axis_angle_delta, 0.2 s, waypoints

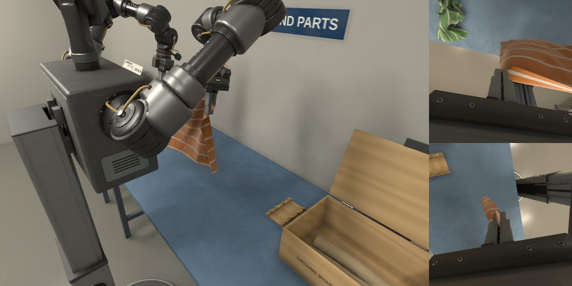R 385 -84 453, -26 -9 -96, -97 2 26, 2. L 393 288 452, -26 0 -97, -2 -100 0, 2. Base. Camera -119 -760 803, 53 69 -49, 79 -62 -1

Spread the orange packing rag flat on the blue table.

right position: 0.0 0.0 0.0; gripper: 0.4
left position: 0.0 0.0 0.0; rotation: 0.31 0.26 0.92 0.1; gripper: 0.0
base: 0.0 0.0 0.0
